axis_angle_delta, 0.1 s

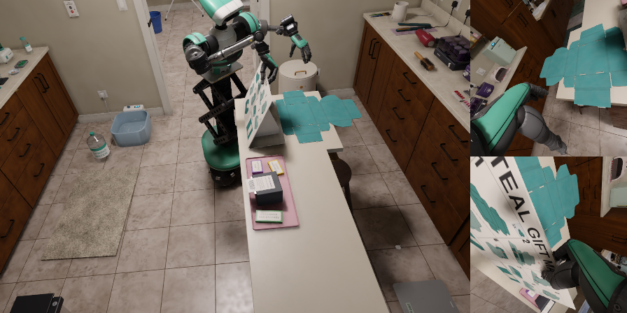R 599 -181 1129, 21 -67 -71, 53 69 -50, 0, tips 16 40 124, 21 52 126, 5 51 125, -12 50 122, -28 49 109. L 477 226 1060, 0 0 -100, -100 0 0, 96, tips 15 12 123, 21 -106 124, 4 -106 125, -12 -107 122, -28 -104 102. Base. Camera 1643 -1211 2007, -58 44 -68, 66 75 -8

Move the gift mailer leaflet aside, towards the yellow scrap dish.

right position: -0.1 0.0 0.2; rotation: -0.70 -0.70 -0.15 0.2; thumb: 0.4 3.5 -1.9; index: -0.2 -2.2 -1.1; middle: 0.0 -0.9 -0.5; ring: 0.1 -0.4 -0.2; little: 0.2 -0.1 -0.1
left position: 0.0 0.0 0.0
